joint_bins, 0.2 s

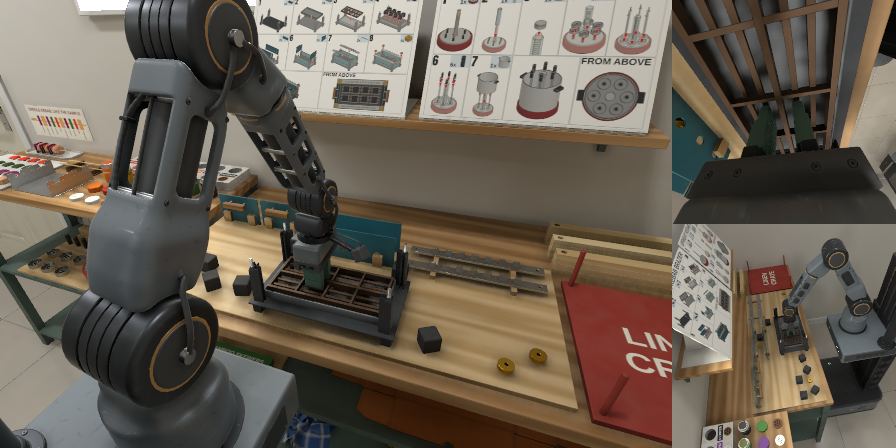R joints 6 23 126 0 31 83, 416 -35 72, 0 0 -100, -100 -1 0, 23. Torso joints 534. Base. Camera -120 -298 560, 79 32 -52, 36 -93 -3

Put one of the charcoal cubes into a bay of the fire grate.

128 128 129 128 127 127 137 128 128 128 128
